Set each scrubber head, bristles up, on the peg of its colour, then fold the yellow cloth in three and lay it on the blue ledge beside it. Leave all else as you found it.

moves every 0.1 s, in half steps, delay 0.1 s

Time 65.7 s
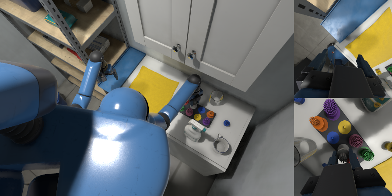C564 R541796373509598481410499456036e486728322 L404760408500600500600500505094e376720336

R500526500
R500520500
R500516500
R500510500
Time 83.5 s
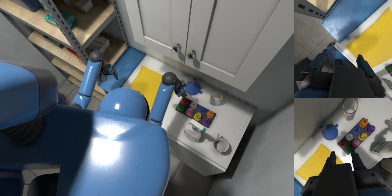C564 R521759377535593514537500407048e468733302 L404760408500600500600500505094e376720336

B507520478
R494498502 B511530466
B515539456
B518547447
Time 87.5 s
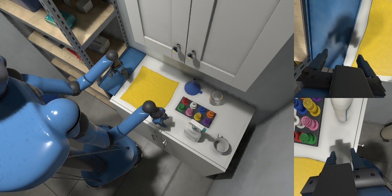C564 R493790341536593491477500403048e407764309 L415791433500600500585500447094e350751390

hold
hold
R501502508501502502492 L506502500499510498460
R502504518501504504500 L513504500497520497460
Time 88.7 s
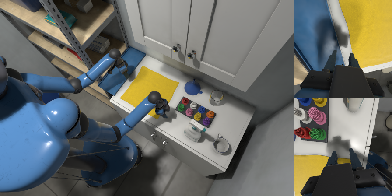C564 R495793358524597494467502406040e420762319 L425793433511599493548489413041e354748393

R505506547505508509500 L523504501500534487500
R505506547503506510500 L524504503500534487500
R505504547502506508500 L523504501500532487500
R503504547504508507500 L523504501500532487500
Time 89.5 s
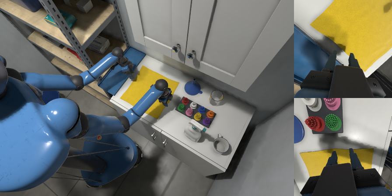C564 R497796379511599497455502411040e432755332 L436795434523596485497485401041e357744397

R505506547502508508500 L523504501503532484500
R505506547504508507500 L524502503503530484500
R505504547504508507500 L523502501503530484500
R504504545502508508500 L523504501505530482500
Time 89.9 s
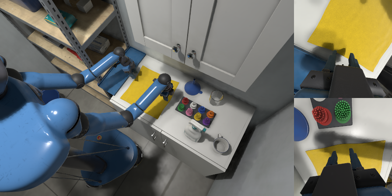C564 R498797390505600499450501414040e438751338 L441796434530593480471489405041e359742399

R504504539502506506500 L523504501505530482500
R503502535501504504500 L523502501505528482500
R502502525501504504500 L519502500504524486500
R501500516 L513502500503518489500
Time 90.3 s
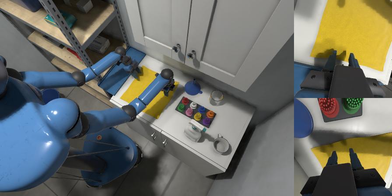C564 R499798398501600499446500416040e442746344 L447797434537589475450497413041e361739401

R501500508 L506498500502508493500
hold
L499500498
hold
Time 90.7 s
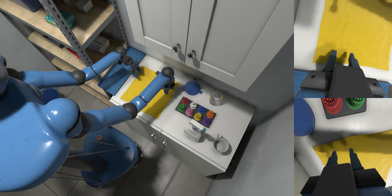C564 R499798400500600500445500416040e442745345 L448797434539588474445500417041e361739401

hold
R502500499500502500500
hold
L502498499
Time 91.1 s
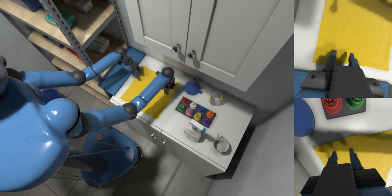C564 R500798400500600500444500417040e442745345 L448797434539588474445500416041e361739401

hold
hold
hold
R497514505500496500500 L494516500
R495530510503494501500 L490532501500496500500
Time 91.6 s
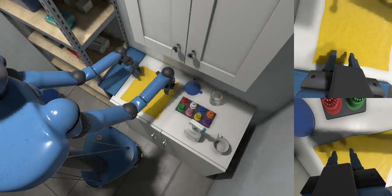C564 R500799400500600500445500417040e442745345 L448797434539588474445500416041e361739401

R497536509 L490538503
R497534505500498500500 L495534504
R499530503 L498530501
R500526500 L500526500
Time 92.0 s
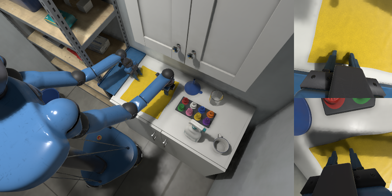C564 R499807402500600500447500415040e442745346 L446806435540588475447500415041e361739402

R499514498 L500514500
hold
hold
R500506500
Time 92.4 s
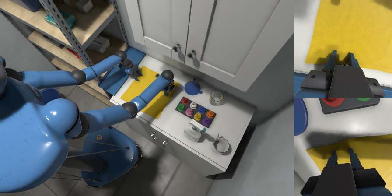C564 R499808402500600501447501415040e442745346 L447807435540588475447500415041e361739402

R500506500500500500490 L499508498501500502490
R500506500500500500490 L499508498501500502490
R500506500500500500490 L499508498500500500490
R500506500498500501490
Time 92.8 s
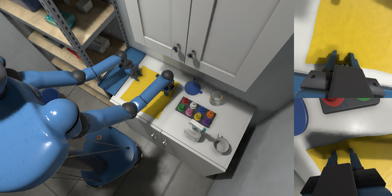C564 R499809402500600501447501415031e442745346 L447807435540588475447501415040e361739402

R500506500498500501490 L497508499498500501490
R500506500500500500490 L498508501499500503490
R500506500500500500490 L500510500501500502490
R499506498501500502490 L499508498500500500490
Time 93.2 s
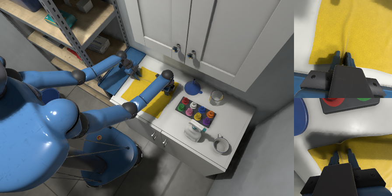C564 R499809402500600500447501415021e442745346 L447807435540588475447500416016e361738402

R500506500501500502490 L497508499500500500493
R500506500500500500490 L497510499499500503494
R500506500498500501493
R499506498498500501494
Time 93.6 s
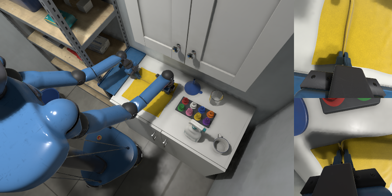C564 R499809402500600501447501415009e442745346 L447807435540588475446500416005e361739402

R500506500500500500495
hold
L499510498500500500490
hold
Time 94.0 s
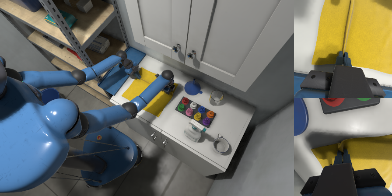C564 R499808402500600501447501415008e442745346 L447807435540588475446500416005e361739402

hold
hold
R499494498500500500500 L499498496501500502500
R496482495502500499500 L498486494504500501500
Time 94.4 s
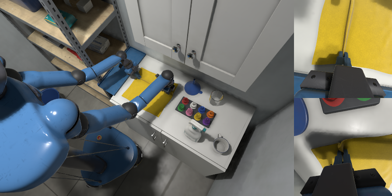C564 R499808402500600501447501415007e442745345 L446807434540588475447501416005e361739401

R494464489505500496500 L496468489508500498500
R491448484511500494500 L491450484511500494500
R480440471512500492500 L482440470512500492500
R474438458514500491500 L474436458514500491500
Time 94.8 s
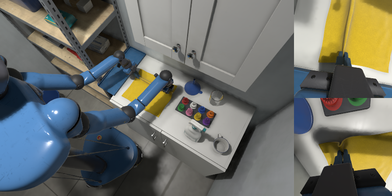C564 R497798398505600508447509415007e436751339 L445797431543588482447509416005e354747394

R468446445516500491500 L467446443516500491500
R460458435516500491500 L462460435515500489500
R455478426516502491500 L458478428515500489500
R454496424516500491500 L454496422516502491500
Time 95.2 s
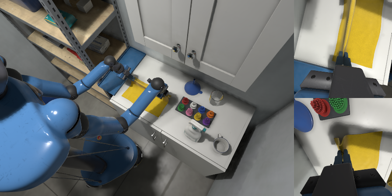C564 R488789385512597520448524418007e424760324 L436788417550586493449523417004e340758381

R455516426516500491500 L455516426518502490500
R457532434516500491500 L457532434517500488500
R465546444514500491500 L465546444515500489500
R473552456514500491500 L474552458514500491500
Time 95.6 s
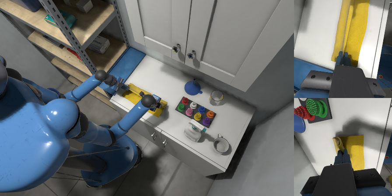C564 R479795370519593532451537421006e405764308 L427794402557582503451537421004e322763369

R482552470512500492500 L483552472513500494500
R490548482508500493500 L488546483509500495500
R494536489507500496500 L492536490507500496500
R496524495505502496500 L496526495505500496500
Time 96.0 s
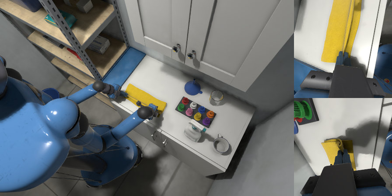C564 R476805365524589539453545424006e395764301 L424804398560579509452545424004e314764365

R499514496 L497514497
hold
L500502500
hold
R500500500500500500528 L500502500500500500530
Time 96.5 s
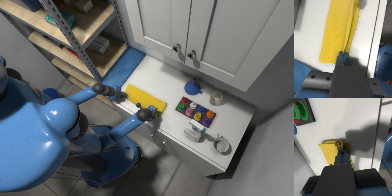C564 R476807365525588539453547425006e393764301 L424806398561579510453546425004e313764364

hold
hold
R501502502
hold
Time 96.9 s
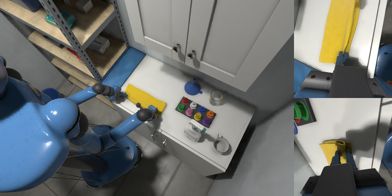C564 R476806365526588540453547426033e393764301 L424805398562578510453547425017e313764364

hold
hold
hold
R497506497 L497510497
R492496490 L492502490
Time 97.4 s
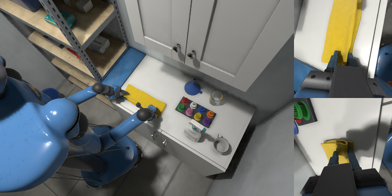C564 R476806365526588540453547425033e393764301 L424805398562578511453547425033e313764364

R490482482496500501500 L491492484
R493472483489500497500 L491482484495500504500
R498468488480502496500 L492474488491500505500
R502468493473504494500 L496468495486500509500
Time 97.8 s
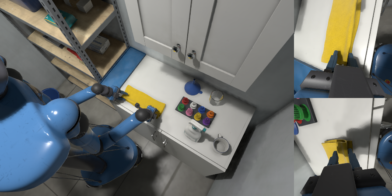C564 R474801362526590534453543423034e393764300 L422802395560579508452544424034e312764364

R504470499468506493500 L500466500481500513500
R507476508468506492500 L506472504477500514500
R509486514468506492500 L509480510477500514500
R509496520468506493500 L514492518477500514500
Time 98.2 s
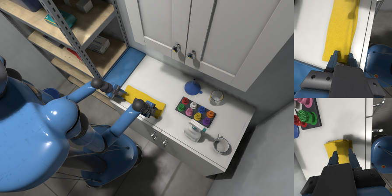C564 R475795362533594511452527417034e401764305 L422796395553585496449528419034e321764368

R507502529468506493500 L518502524477500514500
R508504531468506492500 L521506525477502514500
R510504530468504493500 L521506525479502513500
R508504525475504495500 L518506522485500511500
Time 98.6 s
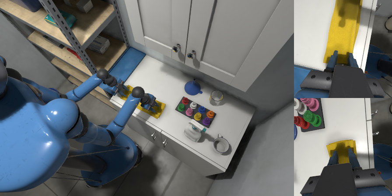C564 R477796368538592486449508415034e410763316 L426796400544588481447508416034e333761376

R506502517482504495500 L511504513490500508500
R501500508491502497500 L504500505
L500500500498500501500
hold
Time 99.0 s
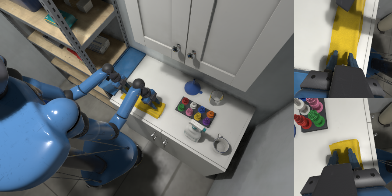C564 R478796372540588475447500415034e412762321 L429797403539588475446500416034e337759378

hold
hold
hold
R501500497
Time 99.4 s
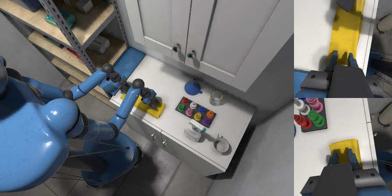C564 R478796372540588475447500415034e412762321 L429797403539588475446500416034e337759378

hold
R501500497
hold
hold
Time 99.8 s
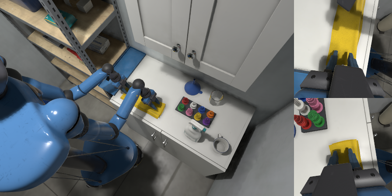C564 R479796371540588475447500415034e412763321 L429797403539588475446500416034e337759378

hold
R499514498498500501532 L492512501500498500532
R498528494 L488524502
R498532494 L490530501
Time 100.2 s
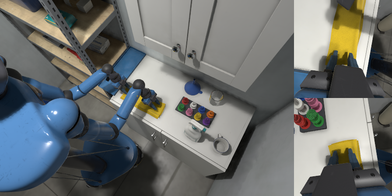C564 R479800371539588475447499415034e412763320 L427799403540588475447500415034e336760378

R499528498 L494528500
R500526500 L496526501
R500524500 L499524503
R500514500 L500516500
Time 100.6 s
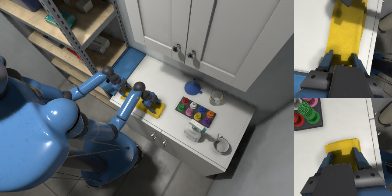C564 R479806370539588475447499415066e411763319 L426805403540588475447500415066e334760377

hold
R500504500
hold
R500504500500500500490 L500504500500500500490
R500504500500500500490 L500504500500500500490
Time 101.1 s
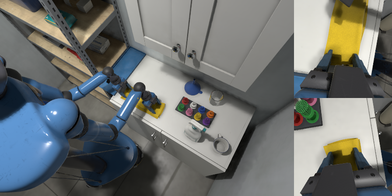C564 R478806370540588475447500415066e411763319 L427806403540588475447500415066e334760377

R500504500500500500490 L500504500500500500490
hold
R500504500500500500490
R500504500501500502490 L499504498501500502490
